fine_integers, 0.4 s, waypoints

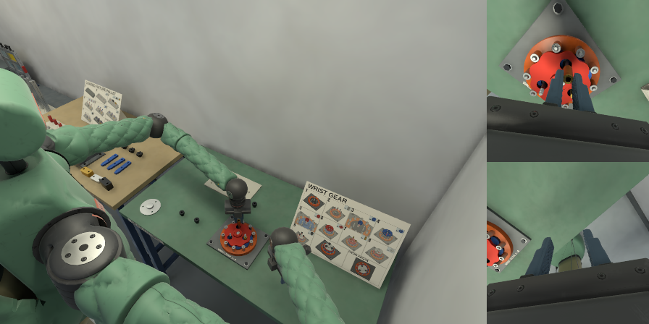R 529 -398 183, 0 0 -100, -33 -94 0, 48. L 618 -82 109, 1 1 -100, 73 -68 0, 15. Base. Camera 122 -678 1159, 50 55 -67, 73 -69 -3
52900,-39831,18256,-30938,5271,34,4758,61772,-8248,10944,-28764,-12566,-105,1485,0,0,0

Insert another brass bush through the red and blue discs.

52906,-39829,18239,-30946,5272,50,4758,61644,-8199,10696,-28819,-12590,-26,0,-6,-3,-1
